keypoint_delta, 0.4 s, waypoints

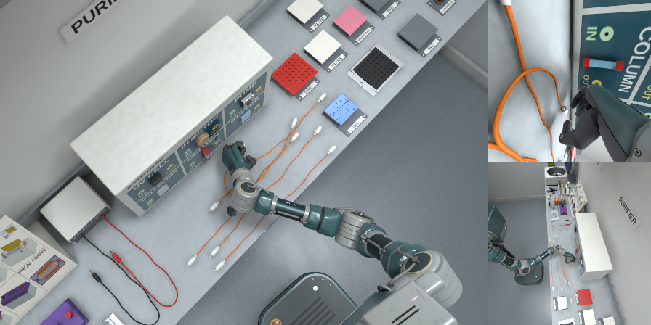R 13 1461 457, 47 63 62, -81 2 59, 16, tips 17 25 106, 17 69 108, 6 44 74, -10 40 66, -21 39 60. Base. Camera 1483, 1 96 28, 100 -1 0

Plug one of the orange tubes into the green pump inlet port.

R500490501504501497496501502t500500500i500500500m500500500r500500500l500500500 B500500500
